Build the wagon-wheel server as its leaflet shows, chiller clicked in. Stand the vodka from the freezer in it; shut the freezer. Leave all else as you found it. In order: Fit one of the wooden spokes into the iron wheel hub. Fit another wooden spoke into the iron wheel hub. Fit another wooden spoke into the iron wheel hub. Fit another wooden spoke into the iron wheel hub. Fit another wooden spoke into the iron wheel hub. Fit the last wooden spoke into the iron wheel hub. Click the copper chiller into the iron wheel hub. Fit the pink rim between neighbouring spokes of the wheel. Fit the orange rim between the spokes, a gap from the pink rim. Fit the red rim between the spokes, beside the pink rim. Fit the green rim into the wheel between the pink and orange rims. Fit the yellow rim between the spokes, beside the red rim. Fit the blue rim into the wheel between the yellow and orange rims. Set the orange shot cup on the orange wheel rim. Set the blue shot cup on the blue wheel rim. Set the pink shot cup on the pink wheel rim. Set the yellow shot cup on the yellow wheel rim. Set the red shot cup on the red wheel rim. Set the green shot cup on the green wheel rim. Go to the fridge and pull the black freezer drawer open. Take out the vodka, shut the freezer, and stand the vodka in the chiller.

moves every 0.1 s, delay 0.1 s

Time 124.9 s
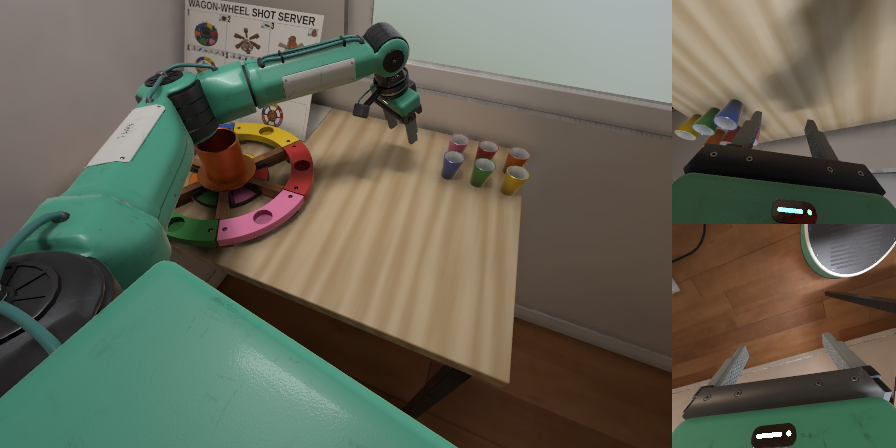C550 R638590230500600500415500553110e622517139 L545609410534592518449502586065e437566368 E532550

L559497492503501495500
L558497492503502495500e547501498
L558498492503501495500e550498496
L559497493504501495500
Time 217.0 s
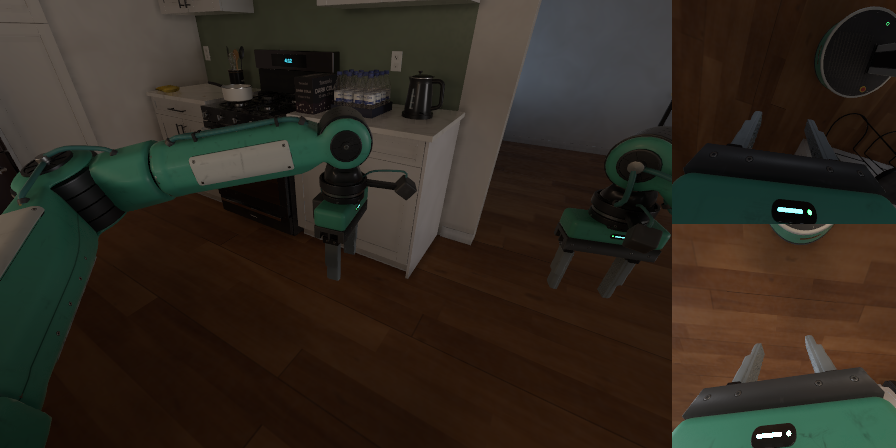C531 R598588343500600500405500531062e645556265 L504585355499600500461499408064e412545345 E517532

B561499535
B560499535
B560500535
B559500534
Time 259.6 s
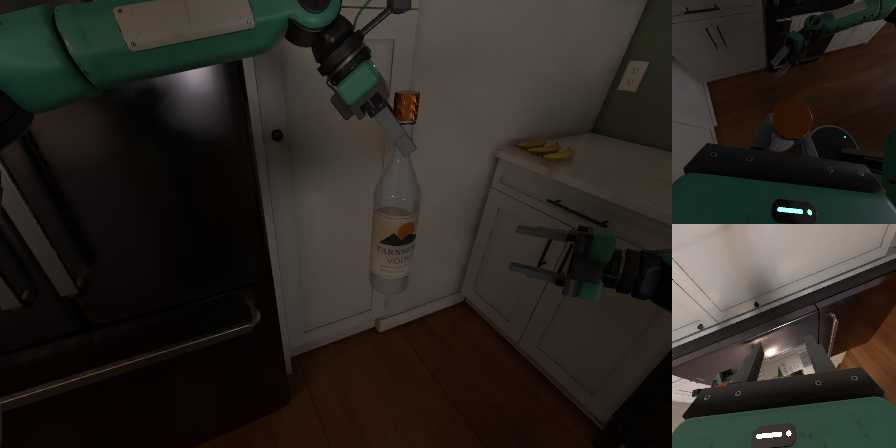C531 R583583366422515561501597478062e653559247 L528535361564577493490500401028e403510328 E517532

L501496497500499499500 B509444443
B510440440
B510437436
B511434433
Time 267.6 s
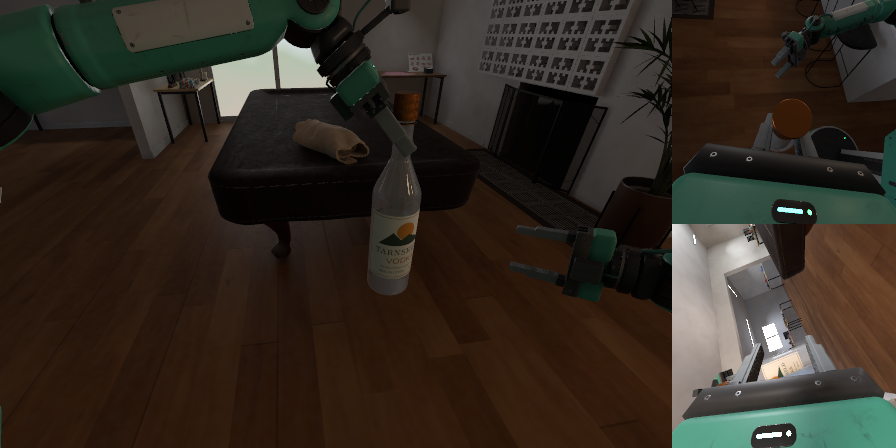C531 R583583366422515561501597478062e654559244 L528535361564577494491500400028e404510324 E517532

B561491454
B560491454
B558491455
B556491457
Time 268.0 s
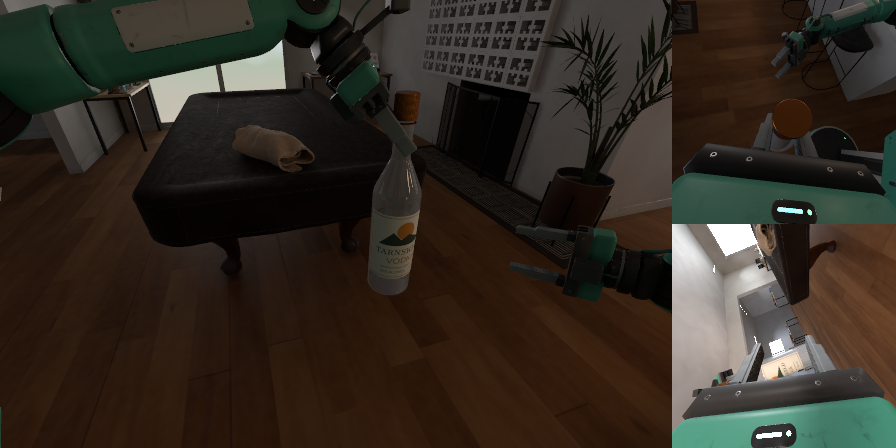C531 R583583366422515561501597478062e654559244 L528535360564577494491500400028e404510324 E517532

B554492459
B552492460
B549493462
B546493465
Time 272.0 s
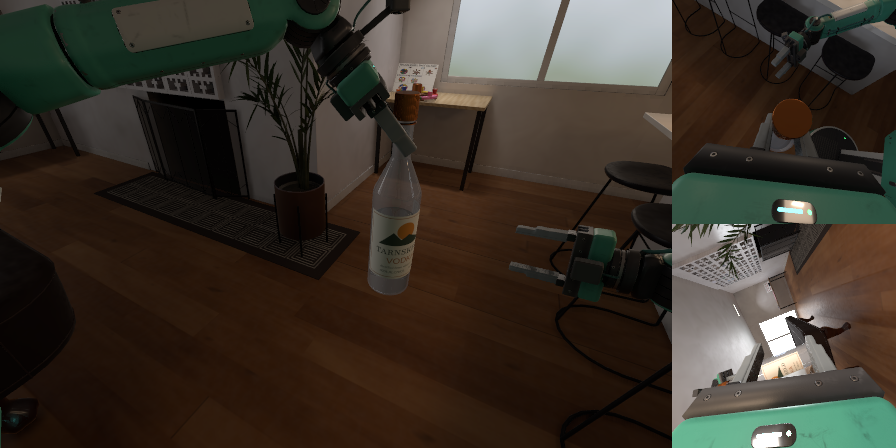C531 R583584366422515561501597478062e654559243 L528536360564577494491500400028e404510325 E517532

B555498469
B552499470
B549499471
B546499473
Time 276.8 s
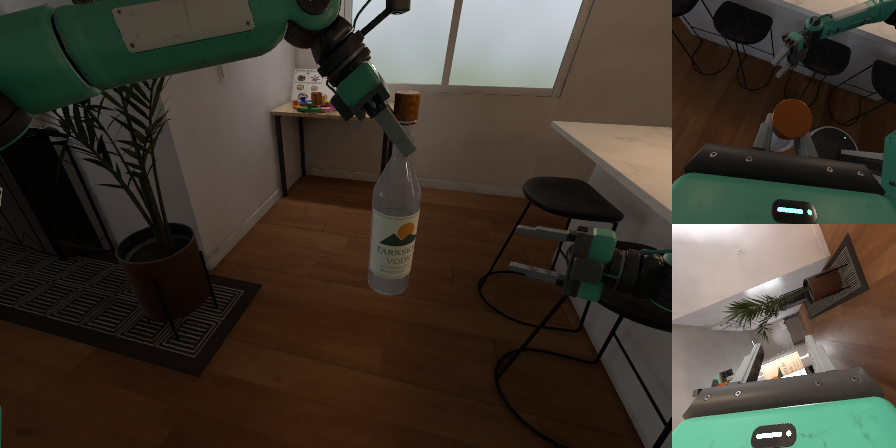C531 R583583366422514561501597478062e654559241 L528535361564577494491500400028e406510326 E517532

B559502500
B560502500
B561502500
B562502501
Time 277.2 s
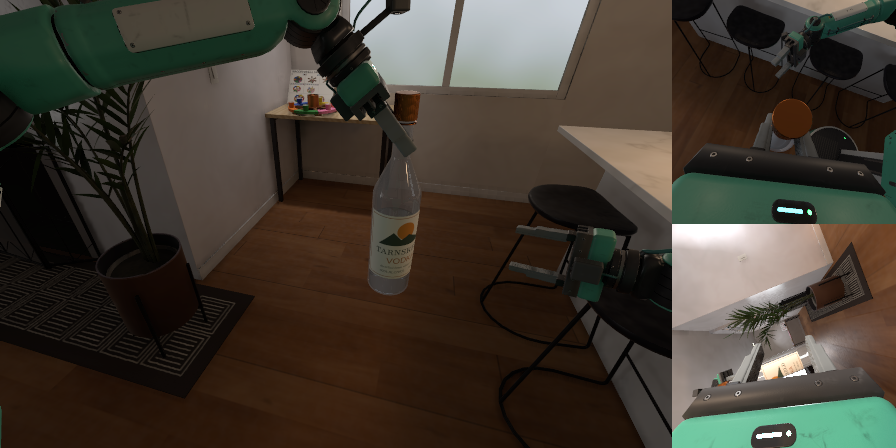C531 R583583366422514561501597478062e654559241 L528536361564577494491500400028e406510326 E517532

B562501501
B562501501
B564502500
B565503500
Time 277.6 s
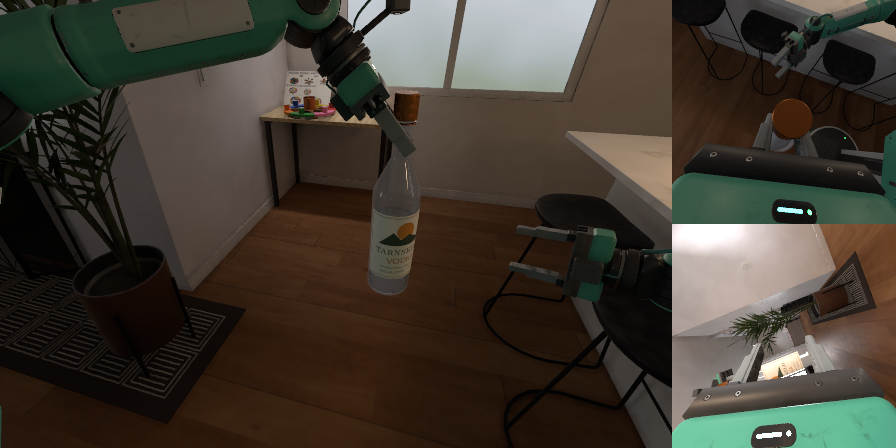C531 R583583366422514561501597478062e654559241 L528535361564577494491500400028e406510326 E517532

B565502501
B564502501
B564502500
B564502500
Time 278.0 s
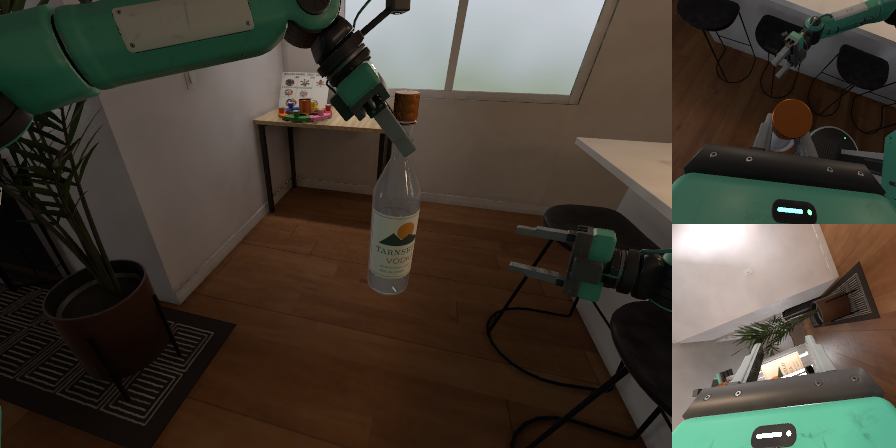C531 R583584366422515561501597478062e654559241 L528536361564577494491500400028e406510325 E517532

B565502501
B566502501
B564502500
B564502500
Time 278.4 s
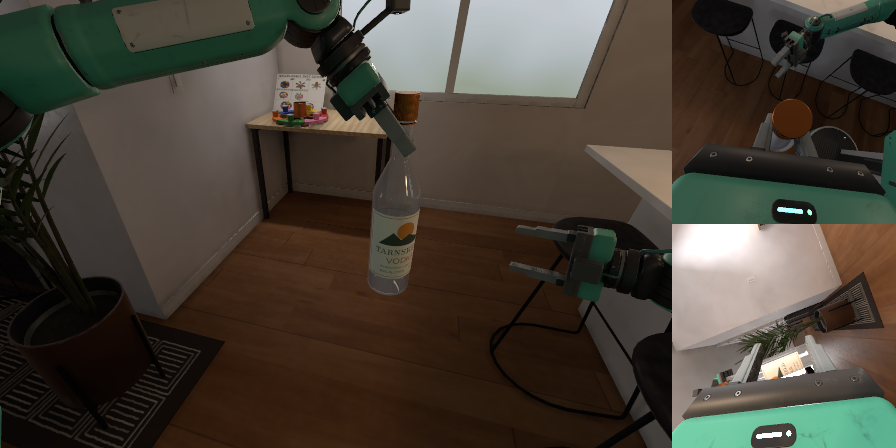C531 R583584366422515561501597478062e654559241 L528536361564577494491500400028e406510325 E517532

B564502501
B563502501
B563502501
B562502500
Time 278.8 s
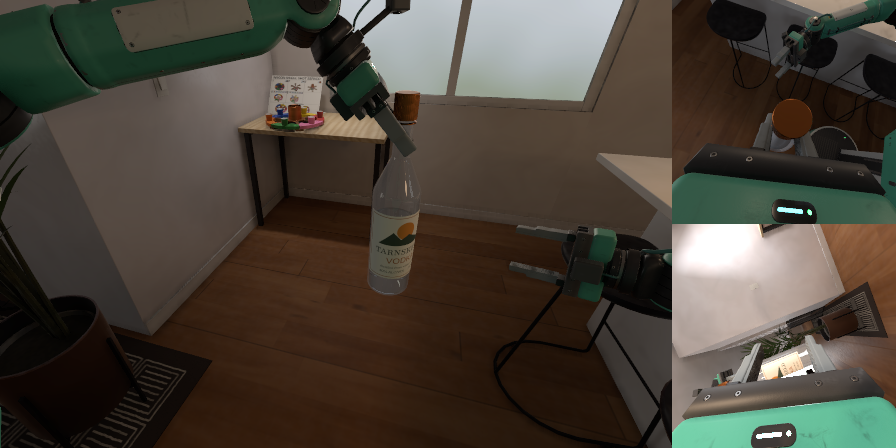C531 R583583366422514561501597478062e654559241 L528535361564577494491500400028e406510326 E517532

B561502500
B561502501
B560502501
B559501500
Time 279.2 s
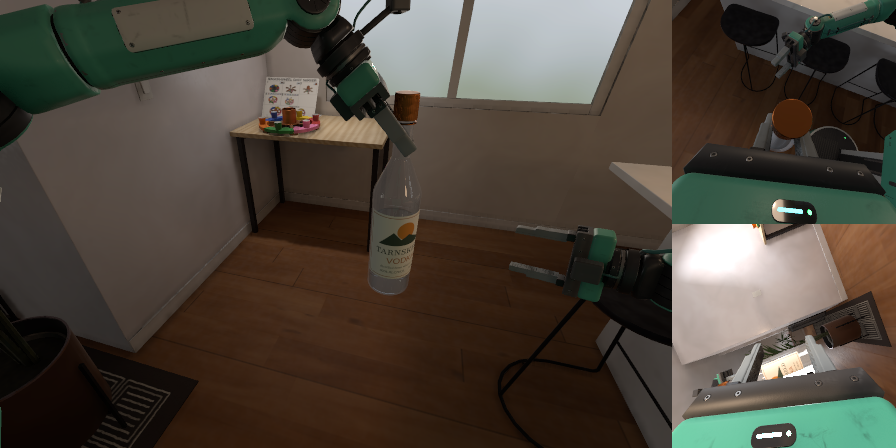C531 R583583366422514561501597478062e654559241 L528535361564577494491500400028e406510326 E517532

B558501500
B557502501
B554502501
B553502500
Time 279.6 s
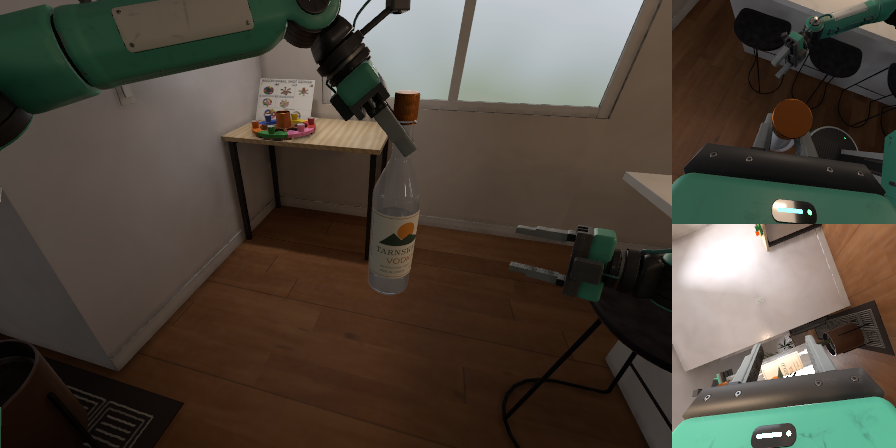C531 R583584366422514561501597478062e654559241 L528536361564577494491500400028e406510326 E517532

B552502500
B551502500
B549501501
B547501501
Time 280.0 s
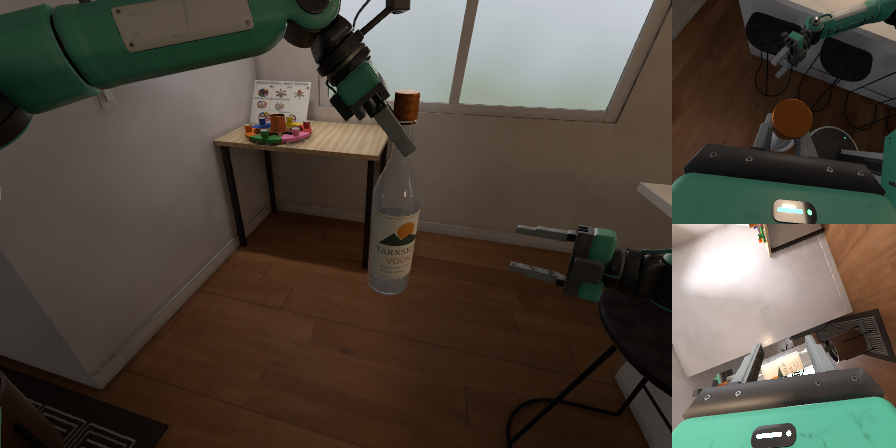C531 R583583366422515561501597478062e654559242 L528535361564577494491500400028e406510326 E517532

B546501500
B544501500
B542501501
B540502501
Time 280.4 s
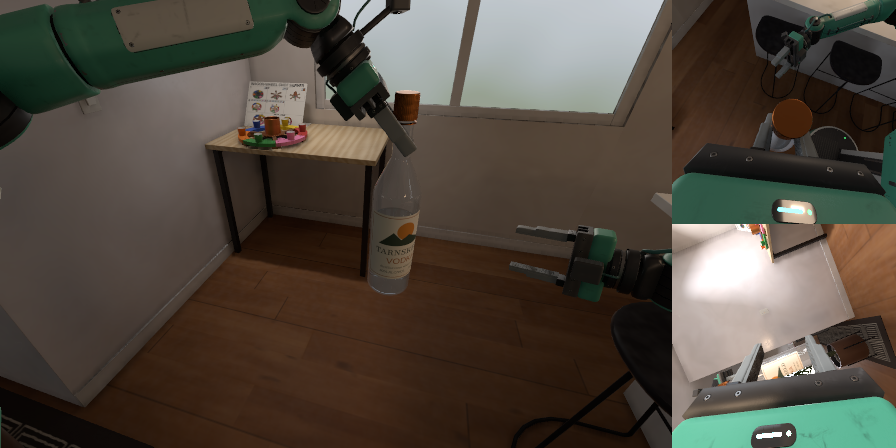C531 R583583366422514561501597478062e654559242 L528535360564577494491500400028e406510327 E517532

B538502500
B536501500
B534501500
B532501500
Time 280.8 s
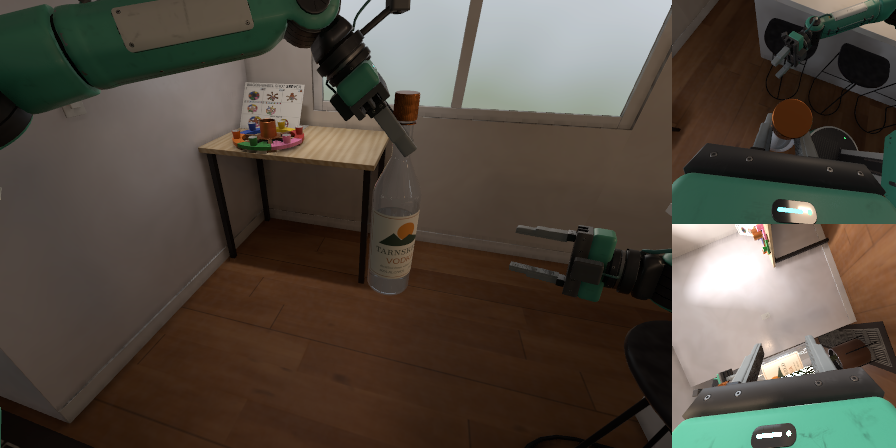C531 R583583366422515561501597478062e655559242 L528536360564577494491500400028e406510327 E517532

B530501500
B527501501
B525501500
B523500500
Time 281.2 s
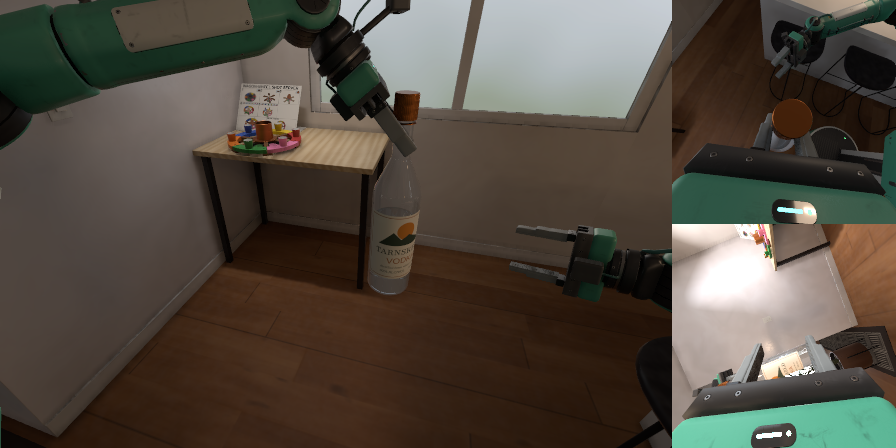C531 R583584366422515561501597478062e655559243 L528536360564577494491500400028e406510327 E517532

B521500500
B518501500
B515501500
B513500500
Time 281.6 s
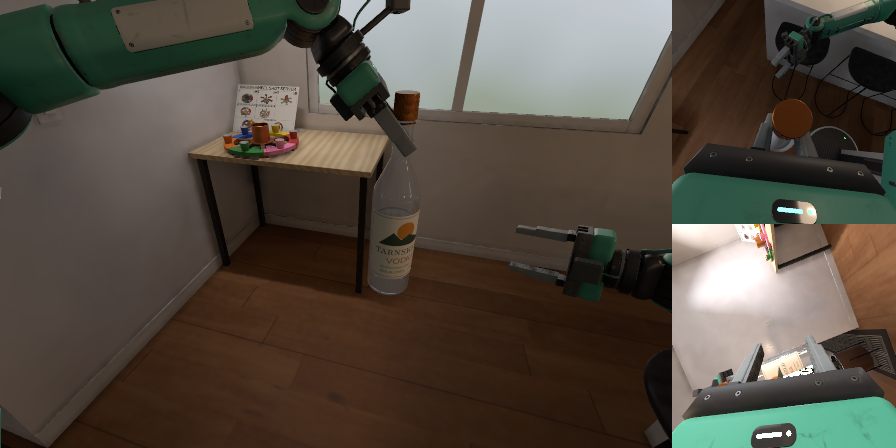C531 R583584366422514561501597478062e655559243 L528536360564577494491500400028e406510328 E517532

B511500501
B509500500
B506500500
hold
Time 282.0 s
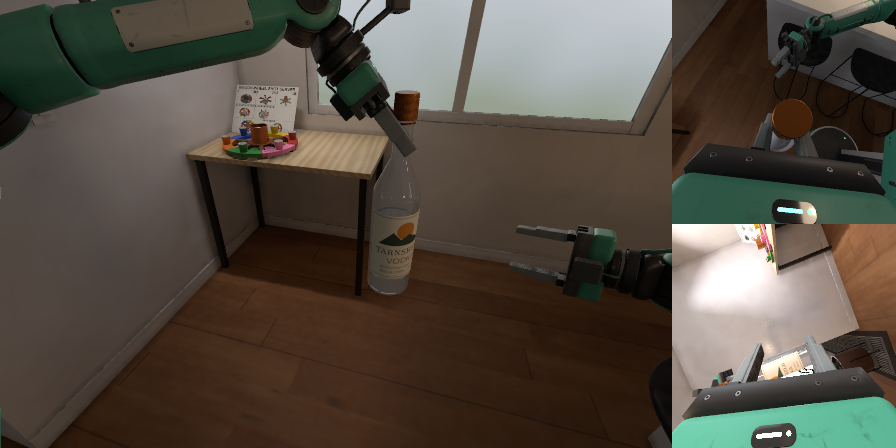C531 R583583366422515561501597478062e655559244 L528536360564577494491500400028e407510328 E517532

B501500500
B502501500
B505501501
B508501502
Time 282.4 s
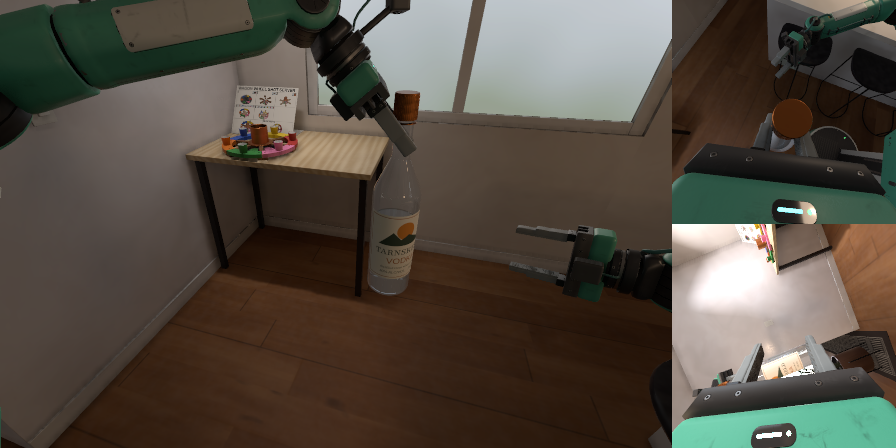C531 R583583366422514561501598478062e655559244 L528535361564577494491500400028e407510329 E517532

B511502503
B514503503
B517503503
B520503504
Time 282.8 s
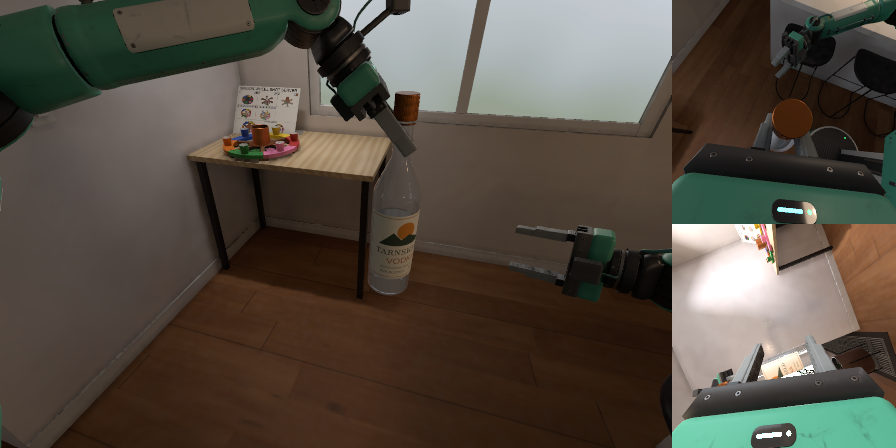C531 R583583366422514561501597478062e655559244 L528536361564577494491500400028e407510328 E517532

B523504505
B526504506
B529505506
B531505506
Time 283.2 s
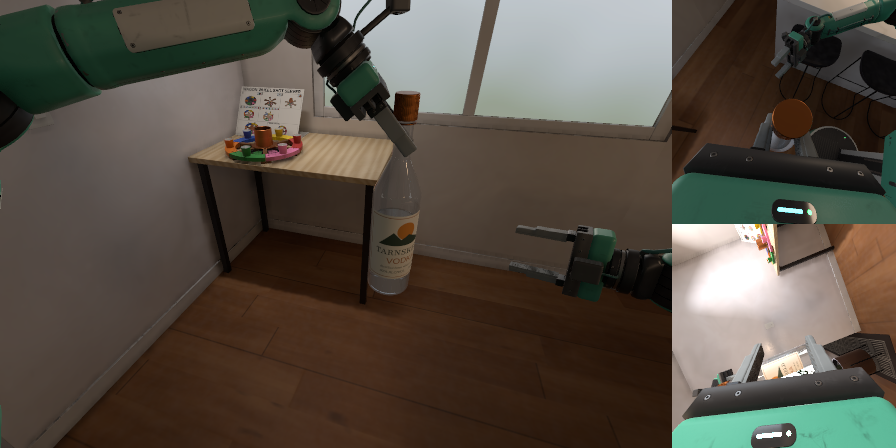C531 R583583366422514561501597478062e655559243 L528535361564577494491500400028e407510328 E517532

B533506507
B536506508
B538507508
B541507509
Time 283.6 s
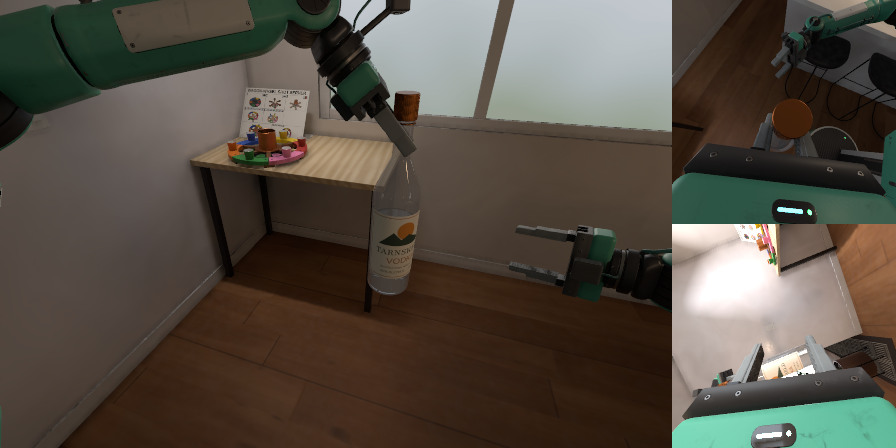C531 R583583366422514561501597478062e655559242 L528535361564577494491500400028e407510328 E517532

B543507509
B546508510
B547508510
B550508511
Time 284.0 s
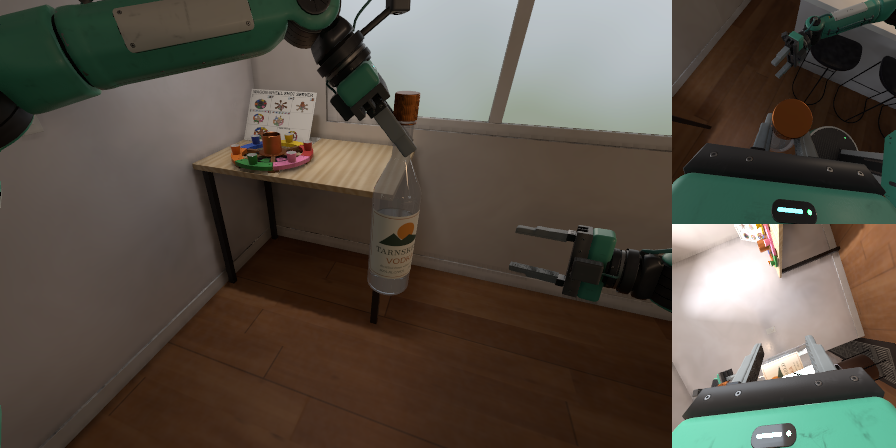C531 R583583366422514561501597478062e655559241 L528536361564577494491500400028e407510327 E517532

B551509511
B553510511
B554510511
B557510512
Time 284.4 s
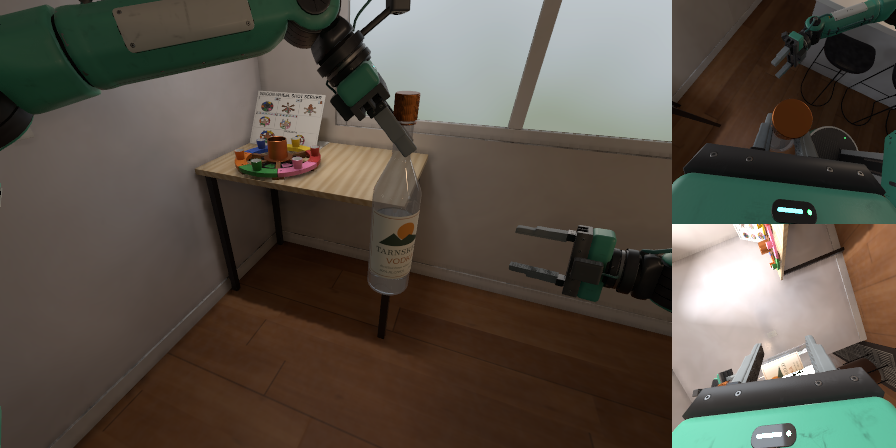C531 R583583366422514561501597478062e655559245 L528535361564577494491500400028e407510329 E517532

B558510513
B558510513
B560510513
B561511513
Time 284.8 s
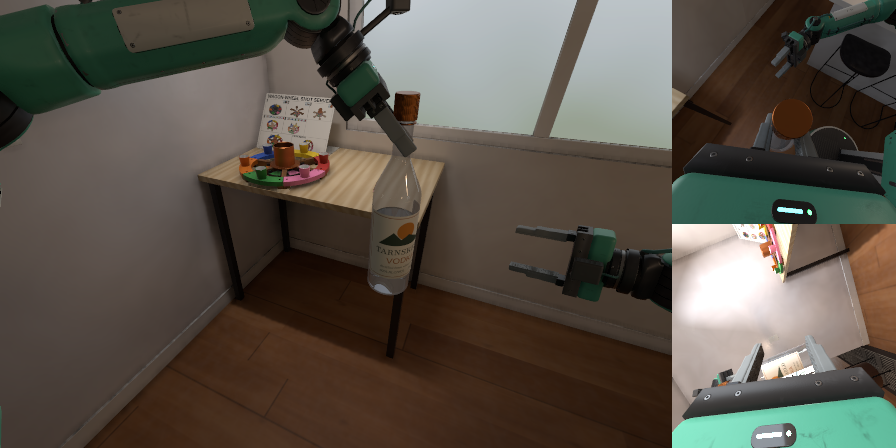C531 R583584366422515561501597478062e655559240 L528536361564577494491500400028e407510326 E517532

B562511513
B562511513
B563511513
B563511513
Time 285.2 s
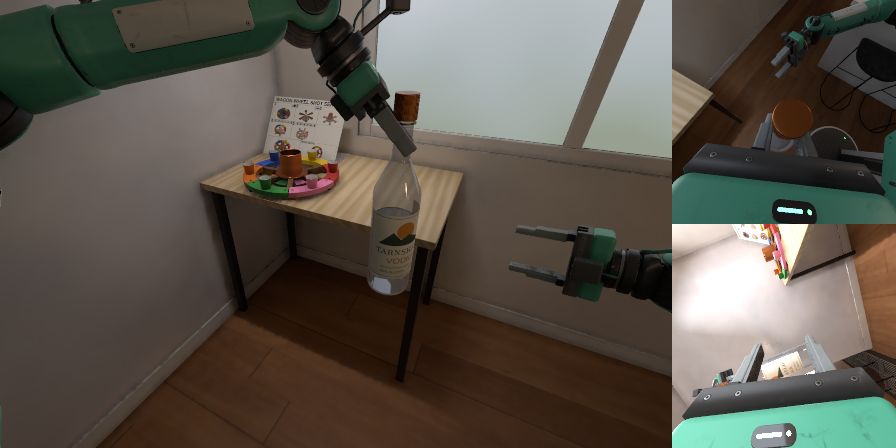C531 R583584366422515561501597478062e655559240 L528536361564577494491500400028e407510326 E517532

B564511514
B564511514
B564511514
B564512513
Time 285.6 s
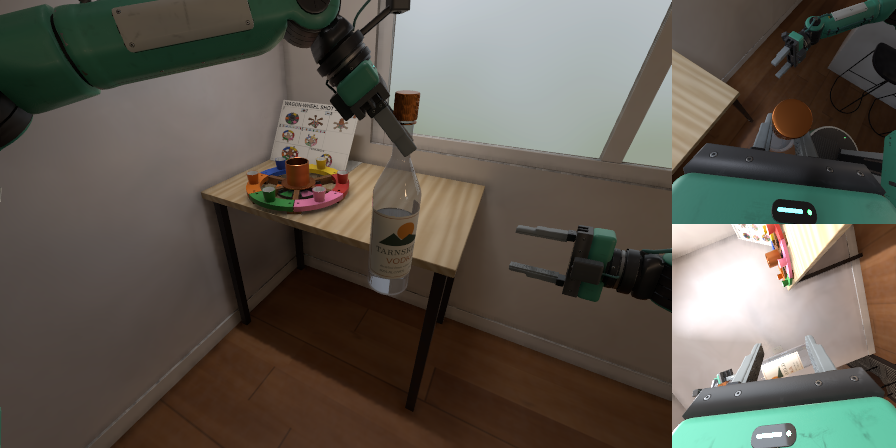C531 R583583366422515561501597478062e655559240 L528536361564577494491500400028e407510326 E517532

B564512513
B563511514
B563511514
B562511513
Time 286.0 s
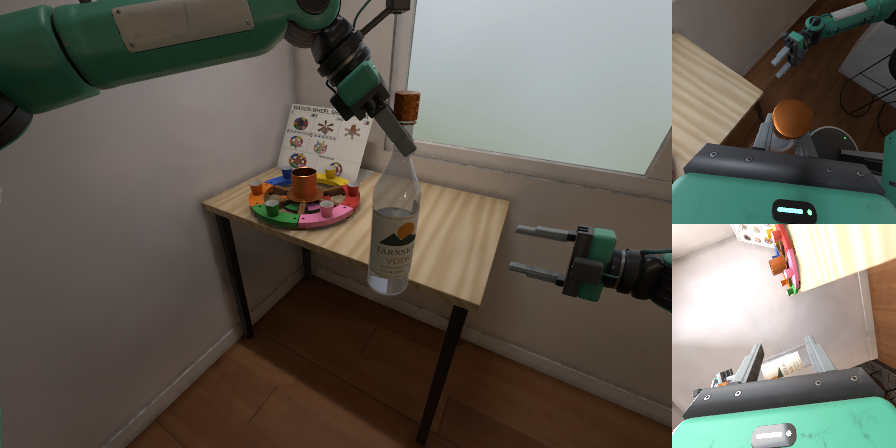C531 R583583366422515561501597478062e655559240 L528535361564577494491500400028e407510326 E517532

B561511513
B560510513
B560510513
B558510512
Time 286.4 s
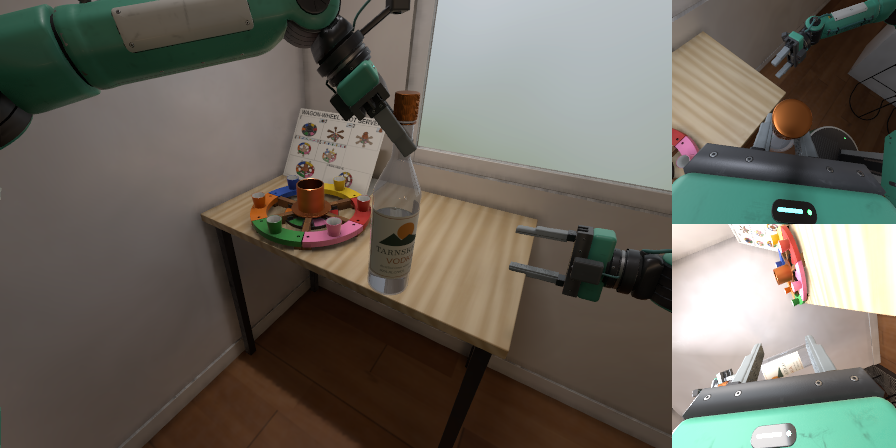C531 R583583366422515561501597478062e655559240 L528535360564577494491500400028e407510326 E517532

B556510512
B555510512
B554510512
B552509511
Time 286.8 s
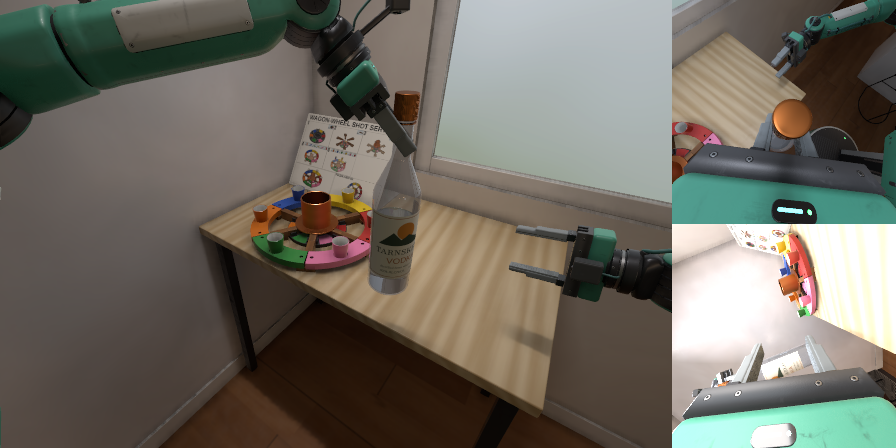C531 R583583366422514561501597478062e655559241 L528535360564577494491500400028e407510326 E517532

B550508510
B549508510
B547508510
B544508510
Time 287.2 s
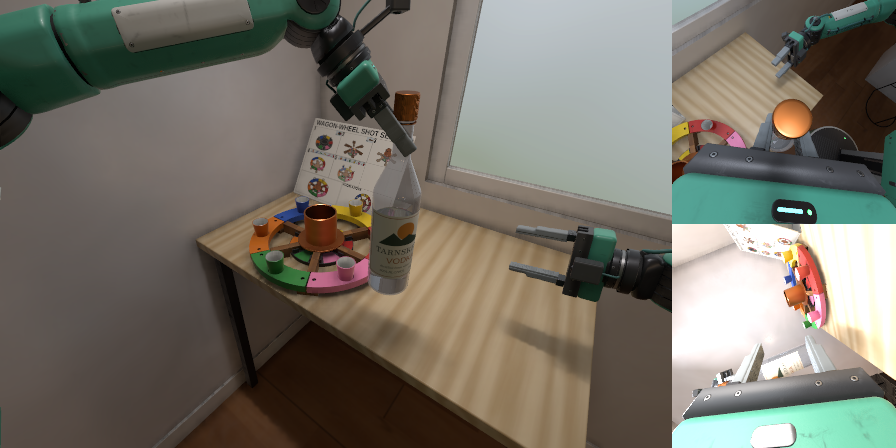C531 R583583366422514561501597478062e655559241 L528535360564577494491500400028e407510327 E517532

B541508509
B539507508
B537506508
B534506507
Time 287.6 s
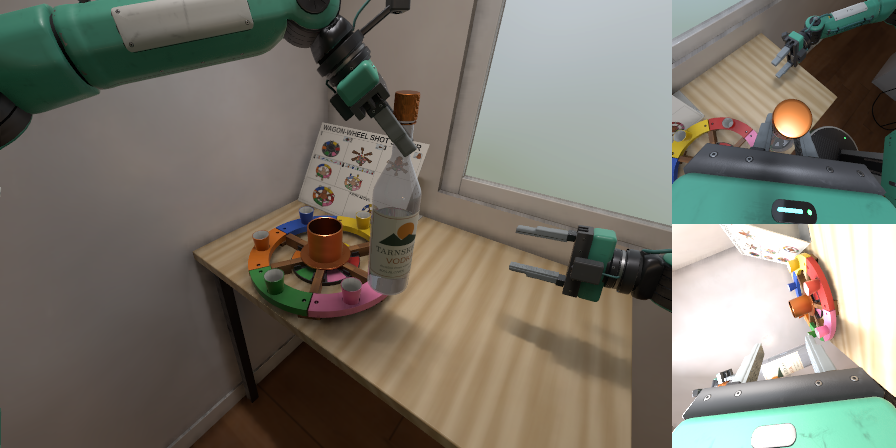C531 R583583366422515561501597478062e655559242 L528535360564577494491500400028e407510327 E517532

B532505507
B530505506
B527504506
B524504505
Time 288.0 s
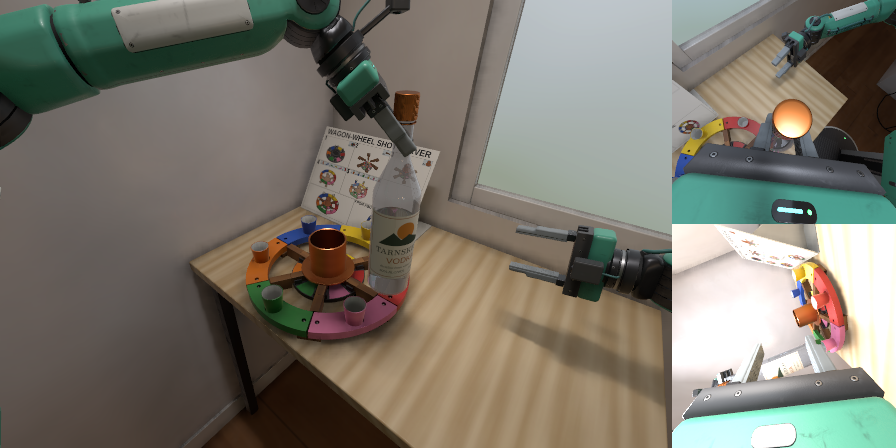C531 R583583366422514561501597478062e655559242 L528536360564577494491500400028e407510327 E517532

B520504504
B518503504
B515502503
B513502503
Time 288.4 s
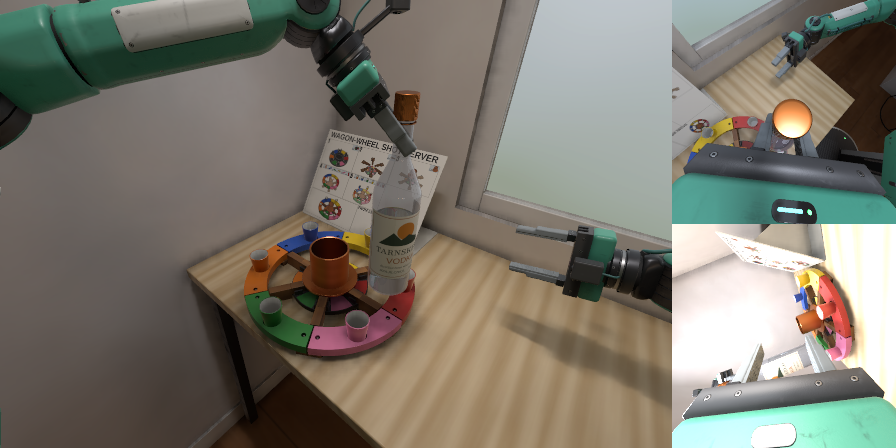C531 R583583366422515561501597478062e655559243 L528535360564577494491500400028e407510328 E517532

B509502502
B506501501
hold
hold
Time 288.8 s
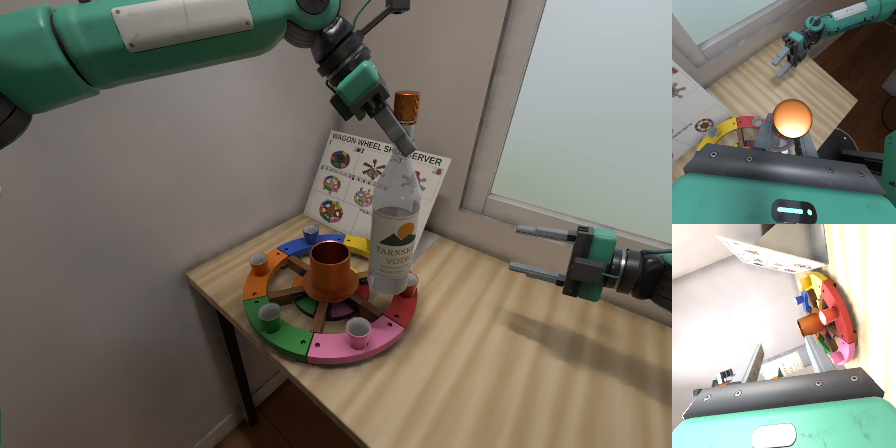C531 R583583366422515561501597478062e655559244 L528536360564577494491500400028e407510328 E517532

hold
hold
hold
L491497506
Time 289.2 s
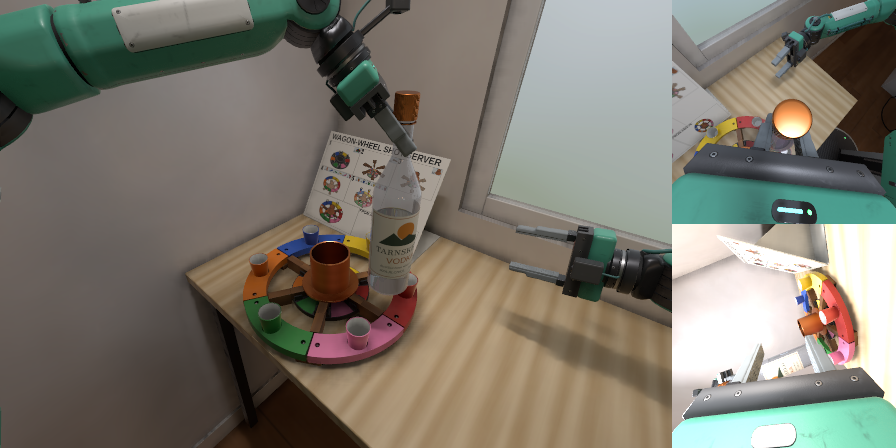C531 R583583366422514561501597478062e655559244 L528535361564577494491500400028e407510329 E517532

L483496514
L474496525
L469496532
L464497537e491513503
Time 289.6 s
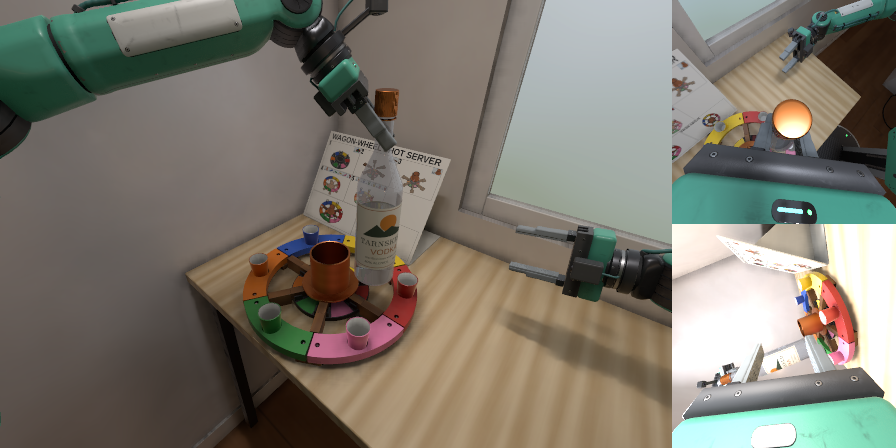C531 R583583366422514561501597478062e655559244 L520536369564577494490500400028e404513330 E517532

L462498538e493511503
L464497535e495511504
L469497531e499510505
L478496522e502507505
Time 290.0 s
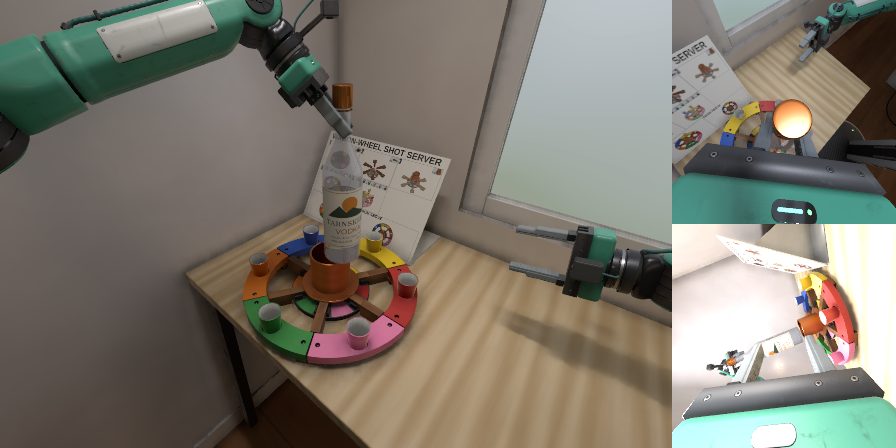C531 R583583366422515561501597478062e655559244 L506536385564577494490500400028e400518331 E517532

L486496513e503504504
L493496505e503502503
Le503501502
hold
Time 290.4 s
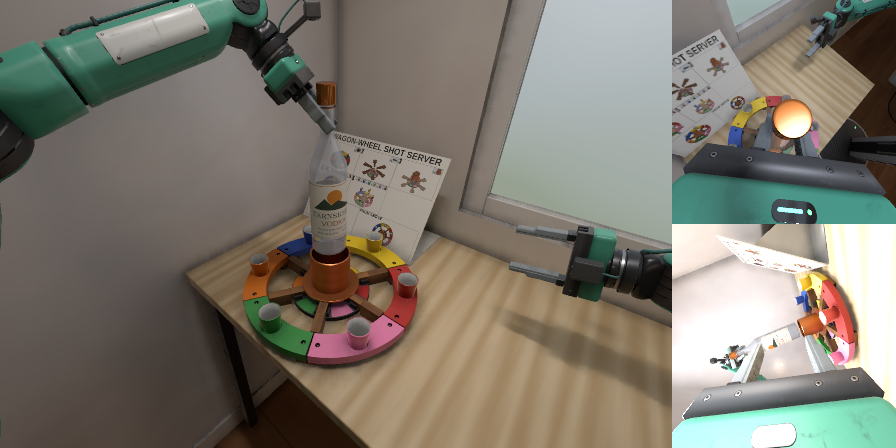C531 R583583366422515561501597478062e655559244 L500536391564577494490500400028e400520331 E517532

hold
hold
hold
hold
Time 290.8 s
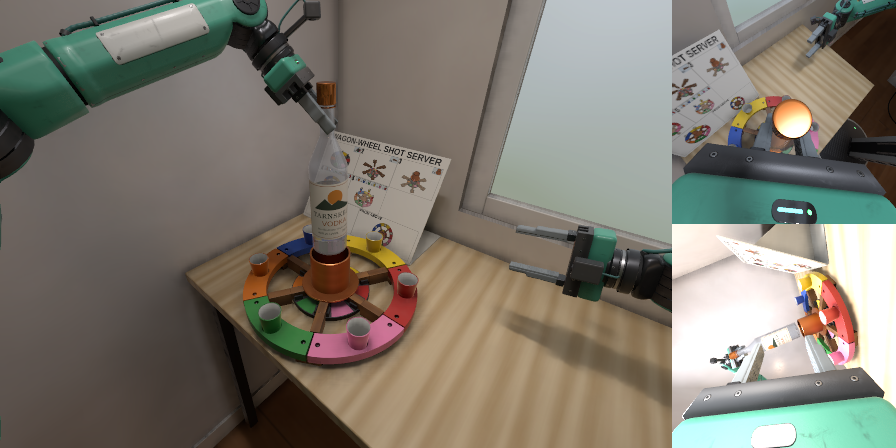C531 R583583366422515561501597478062e655559244 L500536391564577494491500400028e400520331 E517532

L500495498
hold
hold
hold
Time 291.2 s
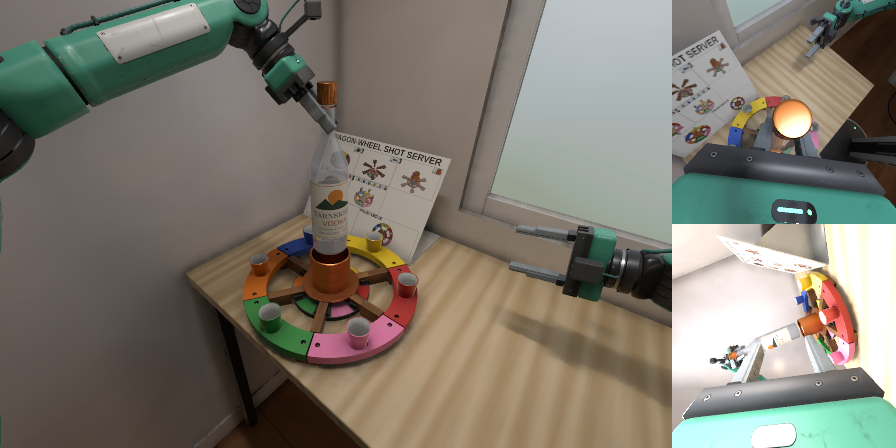C531 R583583366422515561501597478062e655559244 L501536391564577494490500400028e400520331 E517532

L499500497
L499505497
L499507497
L498506498
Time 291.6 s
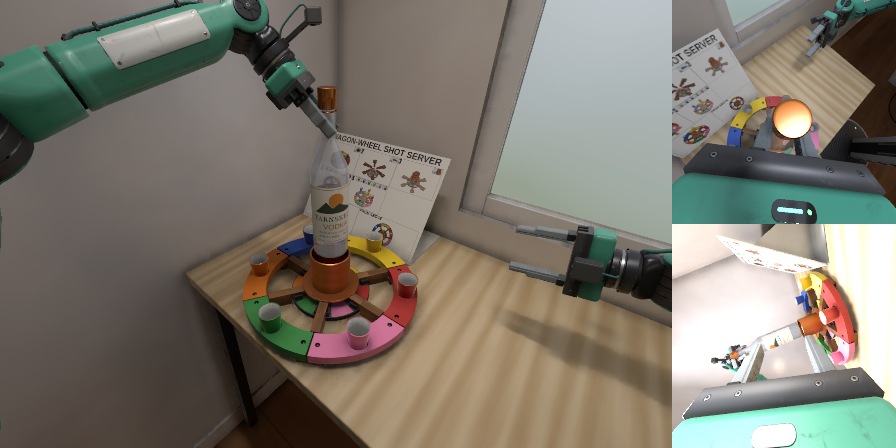C531 R583583366422515561501597478062e655559244 L501539391564576494490500400028e400521332 E517532

L499506498
L499506498
L499506498
L499505498
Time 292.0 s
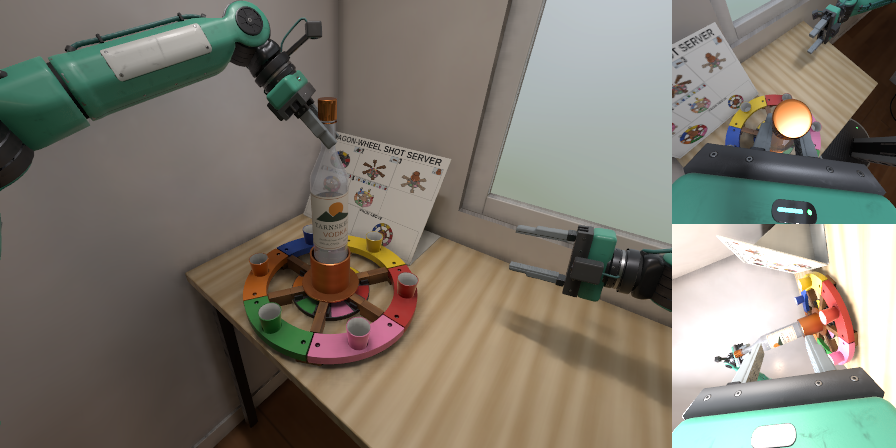C531 R583583366422515561501597478062e655559244 L501543391564577494490500400028e398523332 E517532

L499501498
hold
hold
hold
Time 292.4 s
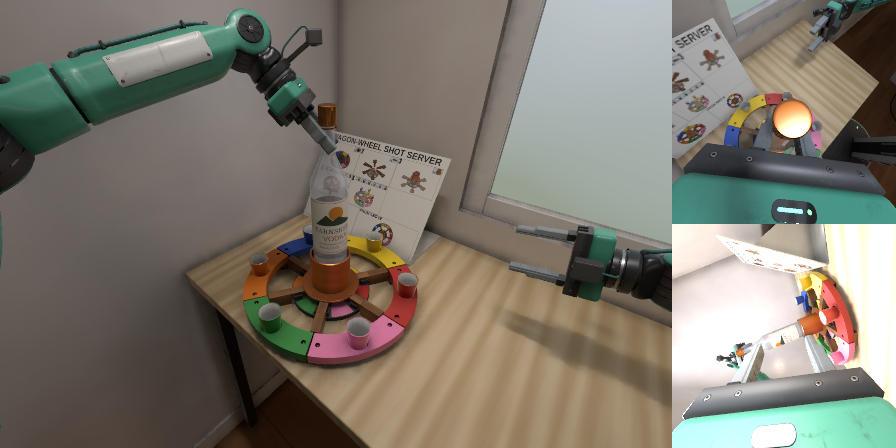C531 R583583366422515561501597478062e655559244 L501545391564577494490500400028e398524332 E517532

L499506498
L499516499e498506502
L498523499e498508503
L498522498e498509503
